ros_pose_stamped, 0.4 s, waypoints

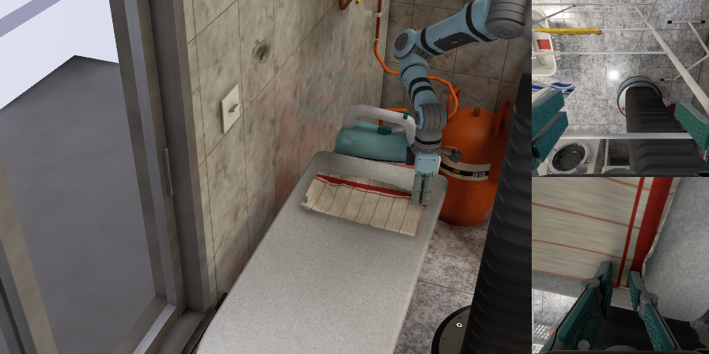R 149 -335 903, 0 0 -100, -97 -26 0, 20. L 551 212 1293, 0 0 -100, 0 -100 0, 120. Camera 1605 -141 2008, -74 -32 -59, -38 93 -2
right_pose: {position: {x: 0.1492, y: -0.3354, z: 0.9028}, orientation: {x: 0.792, y: -0.610, z: 0.000, w: 0.000}}
right_gripper: {position: 0.0202}
left_pose: {position: {x: 0.5512, y: 0.2121, z: 1.2926}, orientation: {x: -1.000, y: 0.000, z: 0.000, w: 0.000}}
left_gripper: {position: 0.1200}

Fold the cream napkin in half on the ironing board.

right_pose: {position: {x: 0.1450, y: -0.3354, z: 0.9032}, orientation: {x: 0.793, y: -0.610, z: -0.003, w: -0.002}}
left_pose: {position: {x: 0.5516, y: 0.2120, z: 1.2925}, orientation: {x: -1.000, y: 0.000, z: 0.000, w: 0.000}}
